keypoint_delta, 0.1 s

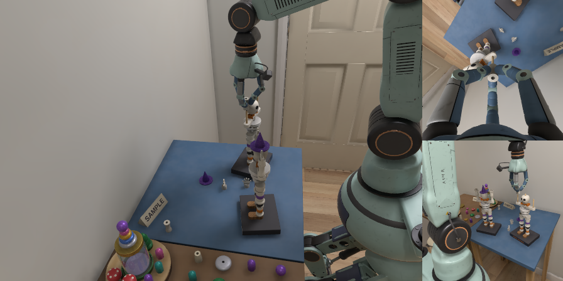R 69 451 811, -1 100 1, -100 -1 -5, 10, tips 0 -12 146, 11 6 146, -12 7 146. Base. Camera 1549, -5 59 81, 100 8 0

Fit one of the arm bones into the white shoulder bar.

R501509498490500499509500500t500504498i495498497m506497497
